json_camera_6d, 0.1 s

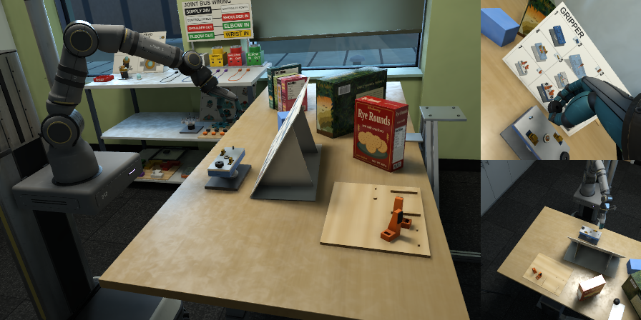R -34 -138 1269, 9 90 42, 99 -3 -14, 19, tips 12 22 104, 19 54 105, 5 53 105. Base. Camera 586, -9 -91 -41
{"arm": {"position": [-0.034, -0.138, 1.269], "rotation": [0.113, -0.427, 0.897, 0.990, -0.029, -0.138], "gripper": 0.019, "thumb": [0.012, 0.022, 0.104], "index": [0.019, 0.054, 0.105], "middle": [0.005, 0.053, 0.105]}, "base": [0.000, 0.000, 0.000]}

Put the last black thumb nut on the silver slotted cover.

{"arm": {"position": [-0.030, -0.088, 1.293], "rotation": [0.112, -0.423, 0.899, 0.989, -0.037, -0.141], "gripper": 0.004, "thumb": [0.013, 0.033, 0.102], "index": [0.018, 0.048, 0.103], "middle": [0.005, 0.050, 0.104]}, "base": [0.000, 0.000, 0.000]}
